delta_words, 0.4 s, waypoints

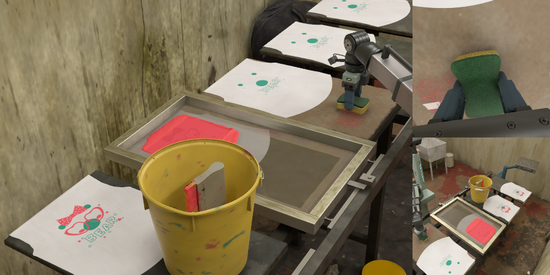R 432 1065 1829, 0 100 0, 56 0 83, 51. Camera 1091, -3 54 84, 100 6 0

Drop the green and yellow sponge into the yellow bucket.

R right 34 up 1 away 9 tipaway 0 close 3
